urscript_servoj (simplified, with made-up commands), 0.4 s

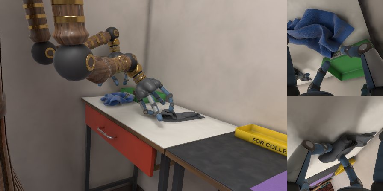R joints 3 4 -41 92 -37 -88 80, 607 -90 829, 47 -44 -76, 56 -52 64, 38, tips 0 -25 177, 146 0 158, 0 33 179, -143 0 160. L joints -5 6 20 108 10 -106 -90, 597 304 906, 17 -17 -97, -18 96 -20, 47, tips 0 33 179, 146 0 158, 0 -33 179, -145 0 159. Torso joints 521. Base. Camera -59 -829 1096, 58 79 -19, 81 -58 8
right: servoj([0.0572, 0.0680, -0.7123, 1.5998, -0.6470, -1.5325, 1.3967])
right: rq_move(206)
right: set_thumb([0.000, -0.025, 0.177])
right: set_index([0.146, 0.000, 0.158])
right: set_middle([0.000, 0.033, 0.179])
right: set_ring([-0.143, 0.000, 0.160])
left: servoj([-0.0938, 0.0974, 0.3498, 1.8846, 0.1828, -1.8421, -1.5715])
left: rq_move(194)
left: set_thumb([0.000, 0.033, 0.179])
left: set_index([0.146, 0.000, 0.158])
left: set_middle([0.000, -0.033, 0.179])
left: set_ring([-0.145, 0.000, 0.159])
set_torso([0.521])
set_base([0.000, 0.000, 0.0000])

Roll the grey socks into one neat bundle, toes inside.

right: servoj([0.0587, 0.0688, -0.7100, 1.5825, -0.6494, -1.5167, 1.4044])
right: rq_move(220)
right: set_thumb([0.000, -0.021, 0.179])
right: set_index([0.145, 0.000, 0.159])
right: set_middle([0.000, 0.024, 0.179])
right: set_ring([-0.147, 0.000, 0.157])
left: set_index([0.146, 0.000, 0.157])
left: set_ring([-0.146, 0.000, 0.158])
set_base([0.000, 0.000, 0.0002])
